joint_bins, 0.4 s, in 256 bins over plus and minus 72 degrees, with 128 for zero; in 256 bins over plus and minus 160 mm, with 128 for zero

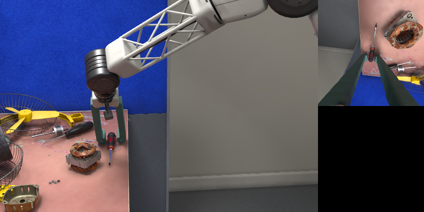R joints -23 44 77 -47 53 96, 1153 206 781, 45 -45 -77, 71 71 0, 42. Torso joints 232. Camera 245 1014 1363, 60 -71 -36, -77 -64 0

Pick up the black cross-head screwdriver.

137 131 110 167 140 92 56 128
